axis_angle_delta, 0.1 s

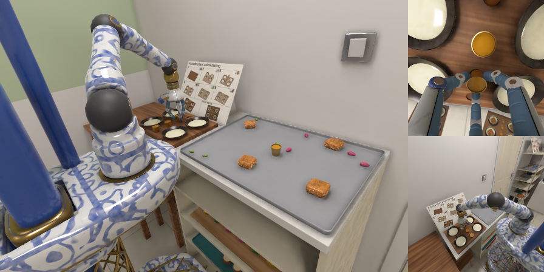R 462 331 49, 1 0 -100, 34 94 0, 27, tips 0 -21 147, 20 12 147, -18 10 146. Base. Camera -90 -569 460, 54 70 -46, 75 -65 -11

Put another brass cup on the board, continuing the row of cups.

position: 0.0 0.0 -0.6; rotation: 0.63 -0.75 -0.20 0.1; gripper: 1.2; thumb: 0.0 0.5 -0.2; index: -0.6 -0.5 -0.3; middle: 0.6 -0.3 -0.2
base: 0.0 0.0 0.0
